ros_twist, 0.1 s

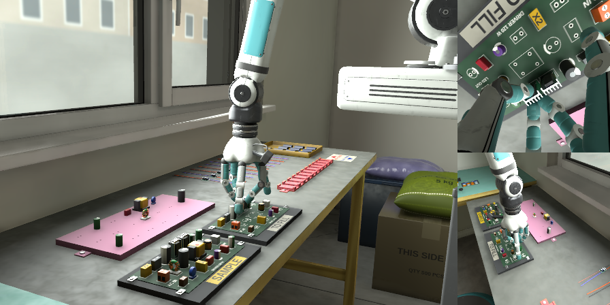R 423 168 36, 0 0 -100, 96 29 0, 10, tips 0 -14 146, 89 -29 145, 8 10 146, -8 10 146, -89 -29 145. Camera -272 999 348, 66 -73 -18, -74 -67 3

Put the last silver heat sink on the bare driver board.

twist: {linear: {x: 0.005, y: -0.009, z: -0.009}, angular: {x: 0.00, y: 0.00, z: 0.00}}
gripper: {position: 0.000}
thumb: {thumb_x: 0.000, thumb_y: 0.000, thumb_z: 0.000}
index: {index_x: 0.000, index_y: 0.000, index_z: 0.000}
middle: {middle_x: 0.000, middle_y: 0.000, middle_z: 0.000}
ring: {ring_x: 0.000, ring_y: 0.000, ring_z: 0.000}
little: {little_x: 0.000, little_y: 0.000, little_z: 0.000}
